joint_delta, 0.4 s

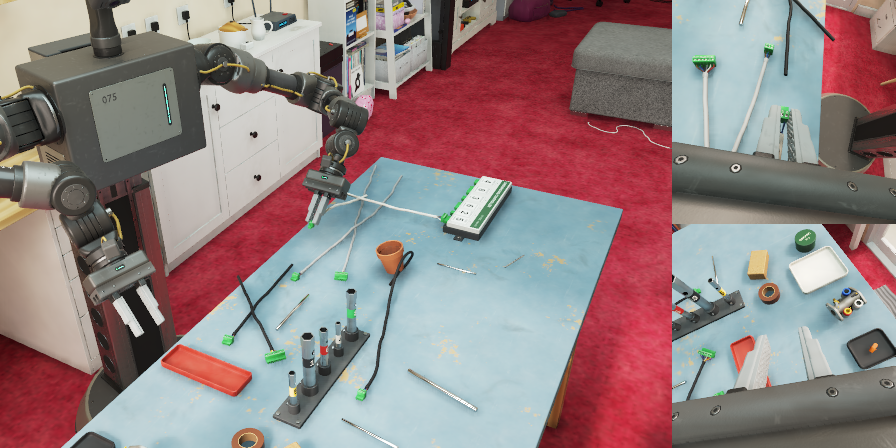R joints 111 47 -122 129 -57 -43 -17, 564 -301 201, 71 0 -71, 0 -100 0, 33. L joints 12 64 -19 121 -64 7 -133, 391 287 80, 16 -71 -68, -98 -22 0, 10. Torso joints 737. Base. Camera 1446 -748 966, -59 62 -52, 74 68 -2

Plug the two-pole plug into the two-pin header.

R500500500500500500501500 L665607479586439551694491 B500500500
